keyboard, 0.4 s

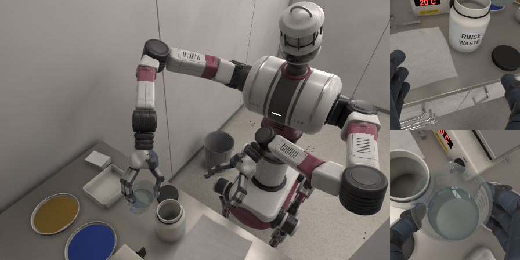R -164 726 483, -3 76 -65, -85 -36 -38, 70, tips 0 -46 145, 23 38 146, 0 42 146, -23 41 147. L 92 772 539, -69 54 -49, -58 0 81, 122, tips 0 71 145, 23 -69 147, 0 -69 147, -23 -69 147. Camera 896, 0 68 73, 100 0 0

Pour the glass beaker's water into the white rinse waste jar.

R> r1 x15 L> x1
